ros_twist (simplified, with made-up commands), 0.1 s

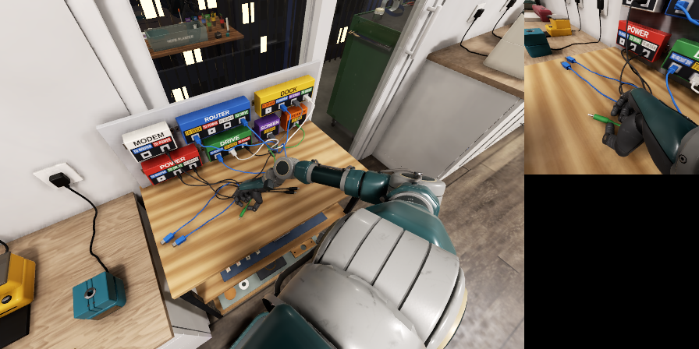R 409 -284 3, -15 46 -88, 95 30 0, 6, tips 18 32 107, 18 62 108, 6 43 74, -10 40 66, -21 39 60. Base. Head -46 52. Camera 104 -60 672, 43 -44 -79, -72 -70 0

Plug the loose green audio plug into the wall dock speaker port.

twist: {linear: {x: 0.002, y: -0.003, z: -0.011}, angular: {x: 0.00, y: 0.00, z: 0.00}}
gripper: {position: 0.005}
thumb: {thumb_x: 0.000, thumb_y: 0.000, thumb_z: 0.000}
index: {index_x: 0.000, index_y: 0.000, index_z: 0.000}
middle: {middle_x: 0.000, middle_y: 0.000, middle_z: 0.000}
ring: {ring_x: 0.000, ring_y: 0.000, ring_z: 0.000}
little: {little_x: 0.000, little_y: 0.000, little_z: 0.000}
cmd_vel: {linear: {x: 0.000, y: 0.000}, angular: {z: 0.00}}
head: {pan: 0.00, tilt: 0.00}
